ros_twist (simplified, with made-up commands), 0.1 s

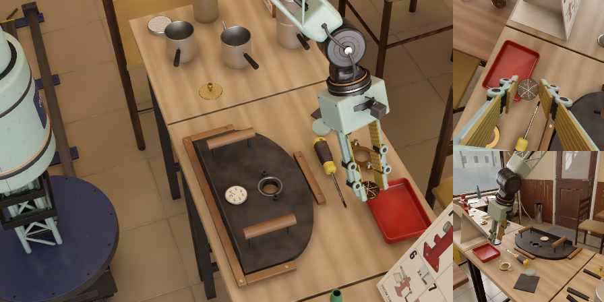R 806 -630 92, 8 -40 -91, -97 -23 1, 46. Camera 283 -1513 1411, 15 63 -76, 95 -30 -6

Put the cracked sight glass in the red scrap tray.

twist: {linear: {x: 0.131, y: -0.086, z: -0.040}, angular: {x: 0.00, y: 0.00, z: 0.00}}
gripper: {position: 0.043}
